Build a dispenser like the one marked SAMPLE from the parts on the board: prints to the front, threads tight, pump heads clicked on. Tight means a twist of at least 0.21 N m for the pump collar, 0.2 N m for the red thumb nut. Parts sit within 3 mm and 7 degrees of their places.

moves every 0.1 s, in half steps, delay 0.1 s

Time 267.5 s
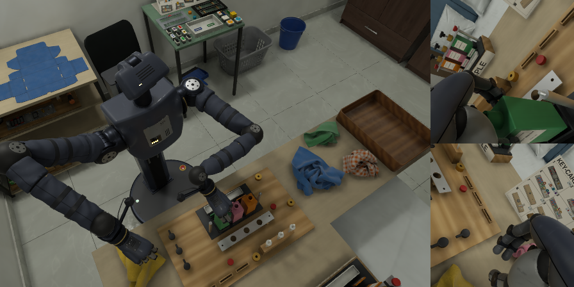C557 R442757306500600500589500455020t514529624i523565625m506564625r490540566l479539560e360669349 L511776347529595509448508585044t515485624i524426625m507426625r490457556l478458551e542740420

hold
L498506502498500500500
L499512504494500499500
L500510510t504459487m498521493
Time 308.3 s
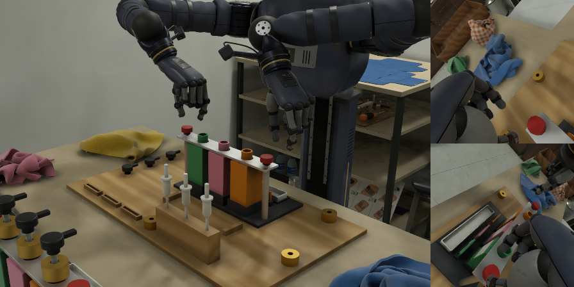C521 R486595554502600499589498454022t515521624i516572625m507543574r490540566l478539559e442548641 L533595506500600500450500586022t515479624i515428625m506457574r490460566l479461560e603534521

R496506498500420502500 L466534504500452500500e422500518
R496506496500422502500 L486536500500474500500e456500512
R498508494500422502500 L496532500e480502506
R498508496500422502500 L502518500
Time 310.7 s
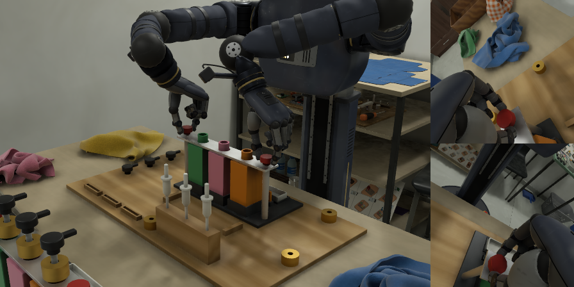C521 R484603553500600500582500558011t515527624i515562625m507544572r490540564l479540558e459555612 L526603507500600500432500573012t515472624i515433625m506457574r490460566l479461560e586531525

R500500500500570500500m500500497r500500497l500500498e456500556 L502500500500568500500t504465484i507535483m500500497r500500497l501499497e522498496
R500500502498596500500t507539482m500500497r500500497l500500498 L500500500500588500500t504464483i507535483m500500497r500500497l501499497
R500500502498608500500m500500497r500500497l500500498e440494594 L502498500500598502500t503464483m500500497r500500497e588492490
R500500500500610498500 L502500500500600502500m500500497r500500497l500500498
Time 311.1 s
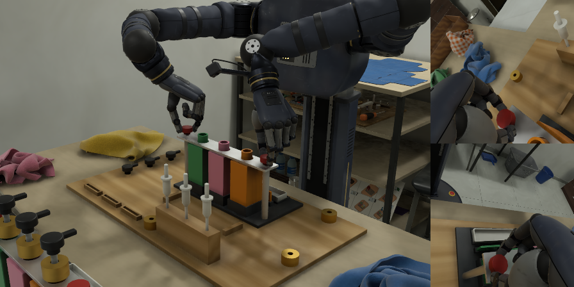C521 R484603553499600500600501503010t511528624i516562625m507544568r490540560l479540555e451555623 L527603507501600500480500598009t516470624i515435625m507457570r490460562l479460556e595529523

R500500500500608498500t510539482m500500497r500501497l500501498 L500500500500598502500m500500497r500499497l500500498e594506494
R500500502498606500500e470462580 L500500500500596502500
R500498502498594500500e484442560 L500500500500586500500m500500497r500499497l500499498
R500500502498580500500t512539482m500501498r500501499l500501498 L500498500500574500500
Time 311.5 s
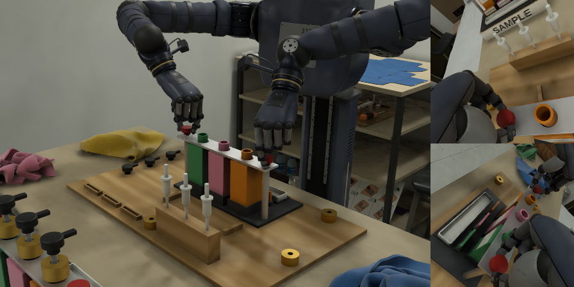C521 R484603553500600501579501438009t511529624i516562625m507544565r490541558l478541552e442550641 L527603507500600500542500591009t515470624i515435625m507457567r490459559l479460553e614530522

R500500502500574500500 L500498500500568502500
R500500504500572500500 L500500500500566502500m500499498r500499499l500499499
R502500504500570502500r499501499 L500498500500564500500
R502500506500568502500e510472490 L500498500500562500500
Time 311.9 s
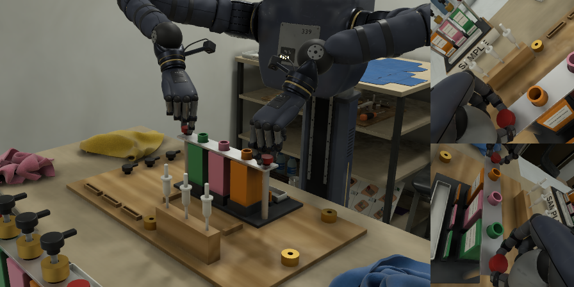C521 R484603553500600500527500404010t512529624i516563625m507545563r490542557l478542551e442539646 L527603507500600500585500553009t515470624i515435625m507456564r490458557l478458551e625534522

R502500504500570500500 L500498502500564500500
R502500504500574500500t512537482 L500498502500568500500
R502500504502576502500 L500498502500570500500
R504500504502582502500 L500498502500574502500
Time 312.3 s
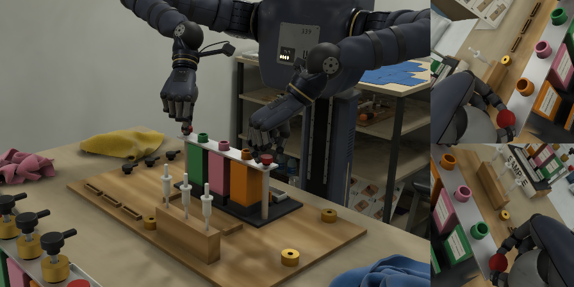C521 R483603553501600500475500403010t514530624i516564625m507545563r489543556l478542550e444535643 L527603507501600500600499508009t515470624i515435625m507456563r490458556l478458551e628539521

R504500502502588502500t508536483i507463481 L500498502500580500500
R506500502502594502500e546486418 L500498502500588500500
R506500500502602502500 L500500502500596500500
R506500500502608502500e560498412 L500498502500600500500e414520488
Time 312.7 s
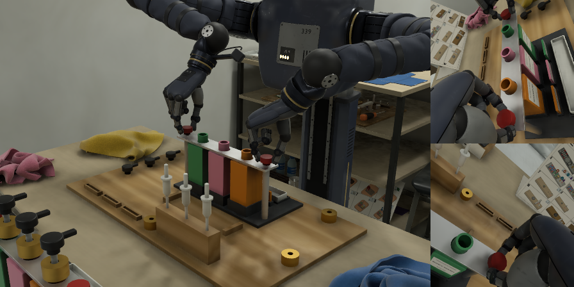C521 R483603553501600500427501432009t518530624i515564625m507545563r489543556l478542550e450533630 L527603507500600500591500458009t515470624i515435625m507456563r490458556l478458551e622548519

R504500500502610502500t504536483 L500498502500602498500
R504500500502610502500 L500498502500604498500e392504504
R504500500502610500500e558508436 L500498502500604498500
R504500500502602500500t503536484i508463481e560488448 L500498502500594498500
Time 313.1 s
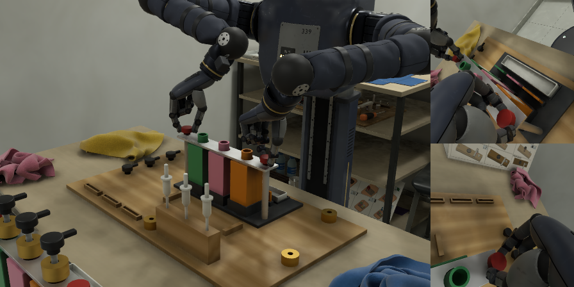C521 R484603553500600499400500504010t519530624i515564625m507545563r489543556l478542550e462534614 L527603506499600500539500408009t515470624i515435625m507456563r490458556l478458551e602551518

R502500500502582502500e550482464 L500498502500576498500
R502500500502554502500e536486476 L500498504498554498500
R502500500500524500500t502536484 L500498504498528496500
hold
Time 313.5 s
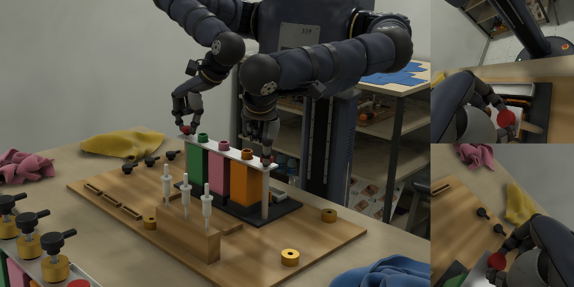C521 R484603553500600500420499560010t519530624i515564625m507545563r489543556l478542550e472532606 L526603507498600501485500401009t515470624i515435625m507456563r490458556l478458551e587551521

L502498502
Rt501536483i508462480
Rt500521493i504477492 L502498502498498498500t501479493i503521493
R500500500500496500500t500502500i500498500 L502498502498494498500t500498500i500502500
R500500500500484500500t500499500i500501500 L502498502500486498500t500501500i500499500
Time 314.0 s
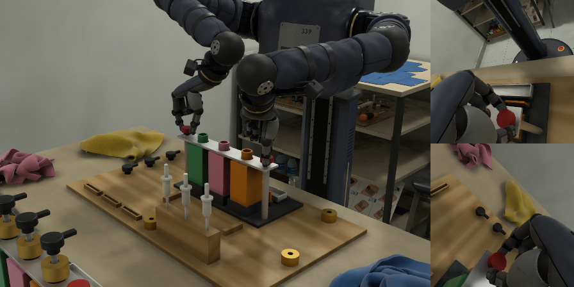C521 R484603553500600500421500562010t519529624i515564625m507545563r489543556l478542550e472531605 L526603507499600500482500402010t516470624i515435625m507456563r490458556l478458551e585551521

R500500500500468500500t500498500i500502500 L500498502500470500500t500502500i500498500
R500500500500446500500t500497499i500503499 L500500500500448500500t501502499i500497499
R500500500500418500500t499494500i500505500m500500502r500499502l500499501e474474534 L502500500500422500500t501505500i500495500m500500502r500501502l500501501
R500498500500398500500t497495500i500505500m500499506r500499504l500499503 L504500500500404500500m500500506l501502503e602494486
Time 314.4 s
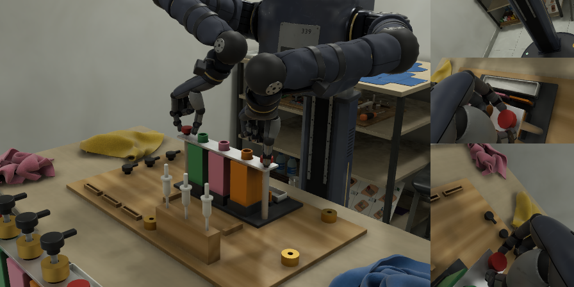C521 R484603553500600500409500542014t519527624i515568626m507545563r489543556l478542550e470530608 L526603507500600500504500400015t515474624i515433625m507456563r490458556l478458551e591552519

R500496502500390500500t497497500i500502500m500498507l501498506 L504498500500398500500t500503500i500499500r500501506l501503504
R500498502500390500500t497500500m499499507r500499506l501499504e446482570 L502498502500398500500m500500506r500501504l501501505
R500500502500390500500m499500505 L498500502500398502500t499500500m499500505
R500500502500394498500m500500502r500499505l500500502e444500582 L498500500500400502500i500500501m500501504r500500502l500500503e584474510
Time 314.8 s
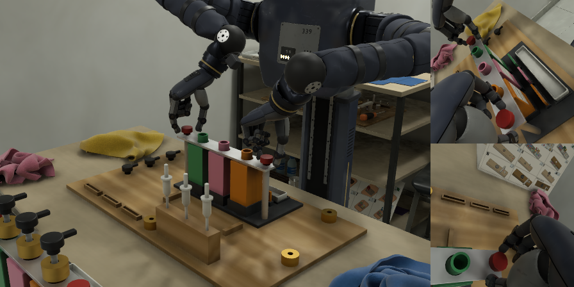C521 R484603553500600500403500476020t516522624i515572625m507543569r490541560l478540555e461525620 L527603507501600500562499421020t516478624i515430625m507456569r490459561l479461555e612550518

R500500502498400498500i500499500m500501502r500500502 L500500500500406502500m500500502
R498500502498406498500r500500502e454514576 L500498502498412502500m500500502r500500502l500500502e546450516
R498500500500414500500l501500502 L500500502500422502500r500500502
R498500500500422498500m500500501e478502548 L500498500500428502500r500500502e510446514
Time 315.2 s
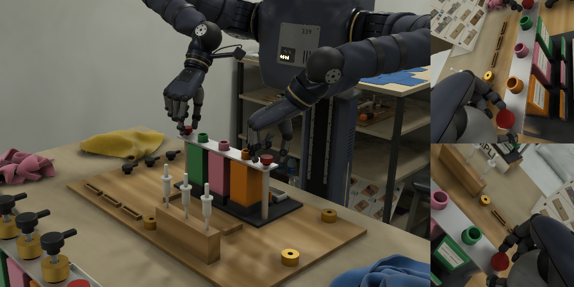C521 R484603553500600501454500411020t515523624i515571625m506543573r490540565l478540557e450526636 L527604507501600500599499488020t515478624i515429626m507457573r490459564l479461559e626543520

R498502500500428498500 L502502500500432500500
R496500498498432498500l500499501 L500500500500436500500e494478504
R496500498498434498500 L500500500500438500500
R498498498498436498500e478552514 L498500500500440500500
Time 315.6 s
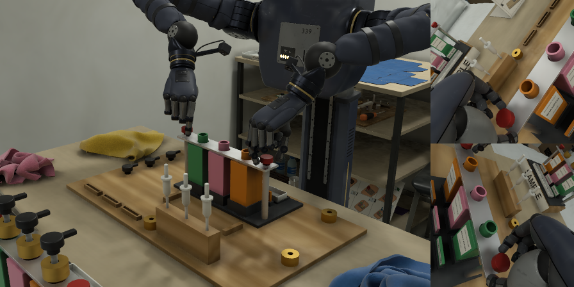C521 R484603553499600501502501400020t515523624i515571625m506543574r490540566l479540559e446528644 L527604507500600500595500532020t515478624i515429626m506457574r490459566l479461560e627535522

R498500500500434500500 L498500500500438500500
R496502502500430500500 L498500500500436500500
R498500500500428500500 L500500500500434500500
R500500500500420500500 L500500500500426500500
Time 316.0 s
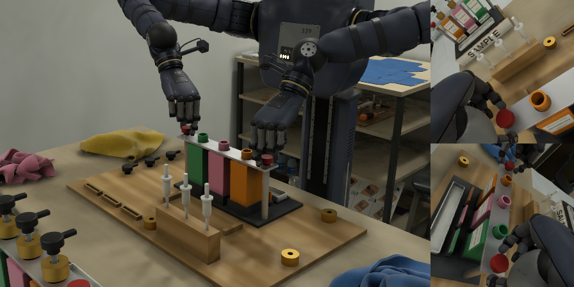C521 R484603553500600500554500416020t515523624i515571625m506543574r490540566l478539560e442539645 L527603507500600500567500574020t515478624i515429626m506457574r490459566l479461560e622533522

R502500498500406500500 L500500500500414500500e422480502
R500502498500396500500 L500500500500404498500
R500502500500392500500e538526414 L498500500500400498500
R500502500500390500500 L498502500502400498500
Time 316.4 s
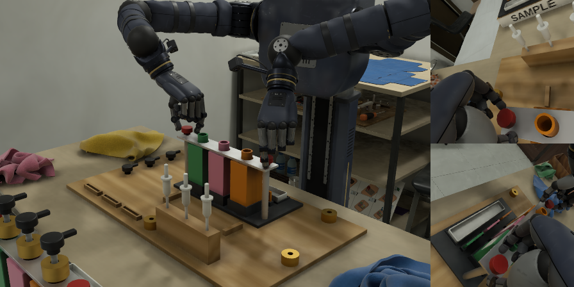C521 R484603553500600500590500457020t515523624i515571625m506543574r490540566l478539560e444551635 L527603507499600500522500598020t515478624i515429626m506457574r490459566l479461560e607530522

R502500500500388502500e560504404 L500500500502398500500e412508512
R502500500500400502500 L502500502500408498500
R500498498500422502500 L500500502500426498500
R500500500502450502500 L500500502500450500500
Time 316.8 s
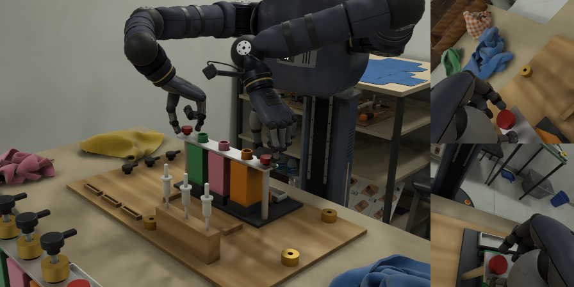C521 R484603553501600499591499542020t515523624i515571625m506543574r490540566l478539560e455553617 L527604507500600500444500583020t515478624i515429626m506457574r490459566l479461560e589531524

R500500500502476504500 L500500502
hold
R500500500500500502500 L500500502502500500500
hold
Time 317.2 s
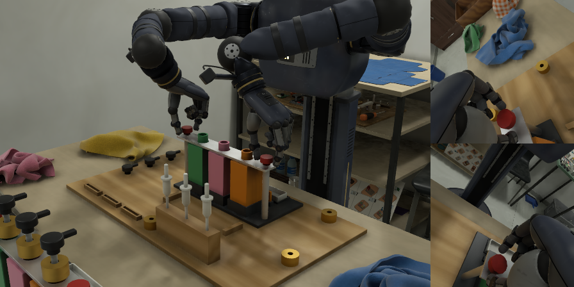C521 R484603553500600500579500562020t515523624i515571625m506543574r490540566l478539560e460553611 L527604507500600499428500569020t515478624i515429626m506457574r490459566l479461560e585533524

hold
R500500500500502500500t500504500i500495500 L500500500500502500500t500495500i500507499
R500498502500504500500 L500498500500504500500
R500498502498504500500t500504500i500495500 L500498500500504500500i500506500e502492502
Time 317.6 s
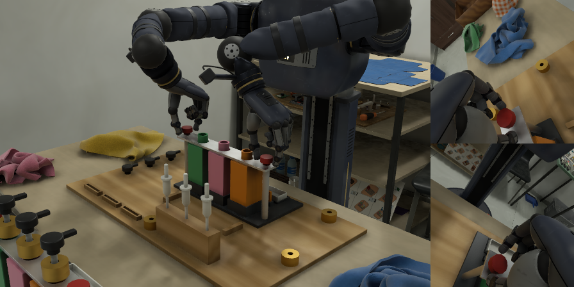C521 R484603553500600500579500561018t515524624i515570626m506543574r490540566l478539560e460553611 L527604507500600500428500569018t515477624i515431626m506457574r490459566l479461560e585533524

R500498500498504500500t500499500i500494500 L500498500500504500500t500496500i500499500
R498500502500506500500e498490500 L500498502500506498500t500496500i500499500
R500500502500508500500i501494500e496490502 L500500502500508500500t501500500i500504499
R500498500500522500500t501515497i502486496m500500499r500500499l501500499e486498516 L500500500500522500500t501487496i503519495m500500498r500500499l500500499
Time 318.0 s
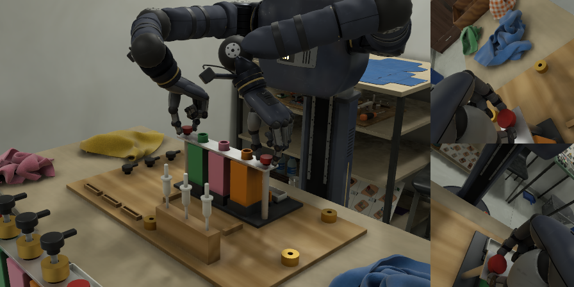C521 R484603553500600500581500558015t515524624i515564626m506543574r490540566l478539560e459553612 L527603507500600500430500572013t515472624i515432626m506456574r490459566l479461560e585532525

R500500500500542500500t503529491i505473488m500500497r500500497l501500497 L500500500500542500500t502473490i505532488m500500497r500500497l500500497
R498500500500572500500t504539484i507464480 L500500500500568500500t504464484i508538481m500500497l501500497
R498500500500596500500m500500497r500500497l501501497e444498578 L498500500500588500500i506537481m500500497r500500497e570486490
R498500500500606500500t505539483i508464480m500500497r500500497l501501497 L498500502500598502500t505464484m500500497r500500497l501499498
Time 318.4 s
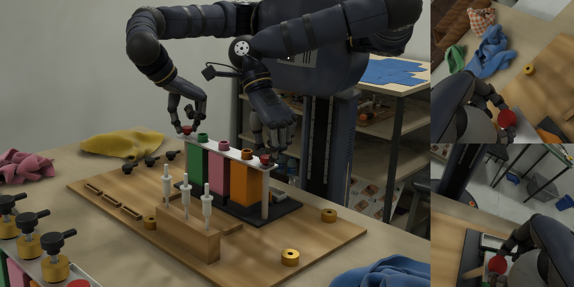C521 R484603553500600500595500531011t515527624i515561625m506544572r490540564l479539557e454553619 L527604507500600500454500589010t514471624i517436625m506456572r490460563l479461557e591530523

R498500500498608500500m500500497e450482596 L500500502500600502500t505464483m500500497l500500498
R498500500498608500500i507464480m500500497r500500497l500500498 L500500502500598500500m500500497r500500497l500500498
R496500500498606500500e474454576 L500500502500596500500m500500497l500500498e588512498
R496500502498592498500t508538483m500500497r500501497l500500498e490436554 L500500502500584502500m500500497r500499497l500499498
